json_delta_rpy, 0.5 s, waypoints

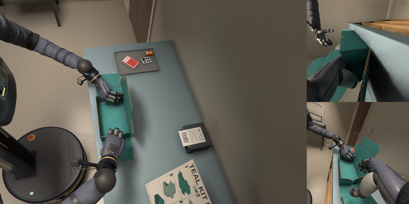R 436 -210 1011, -8 42 -90, 54 78 32, 64, tips 15 7 124, 21 86 126, 4 86 125, -13 87 122, -28 89 109. L 524 52 893, 82 -16 -55, 15 99 -6, 0, tips 15 -40 123, 20 -52 125, 5 -52 125, -12 -51 122, -27 -50 109. Camera 429 -511 1873, 24 45 -86, 96 -25 14

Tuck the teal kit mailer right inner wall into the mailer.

{"right": {"position": {"x": 12.6, "y": -79.0, "z": -13.0}, "rotation": {"roll": 1.7, "pitch": -14.1, "yaw": 15.6}, "grip": 0.66, "thumb": {"thumb_x": 0.1, "thumb_y": 0.1, "thumb_z": 0.0}, "index": {"index_x": -0.1, "index_y": -0.2, "index_z": -0.6}, "middle": {"middle_x": 0.0, "middle_y": 0.1, "middle_z": 0.0}, "ring": {"ring_x": 0.0, "ring_y": 0.2, "ring_z": 0.0}, "little": {"little_x": 0.3, "little_y": -0.7, "little_z": 0.0}}, "left": {"position": {"x": 0.0, "y": 0.4, "z": -2.6}, "rotation": {"roll": -0.1, "pitch": -0.7, "yaw": 0.1}, "thumb": {"thumb_x": 0.4, "thumb_y": -26.2, "thumb_z": -12.2}, "index": {"index_x": -1.3, "index_y": 18.3, "index_z": -8.9}, "middle": {"middle_x": 0.0, "middle_y": 6.7, "middle_z": -4.3}, "ring": {"ring_x": 0.7, "ring_y": 5.3, "ring_z": -2.5}, "little": {"little_x": 0.2, "little_y": -0.4, "little_z": 0.0}}}
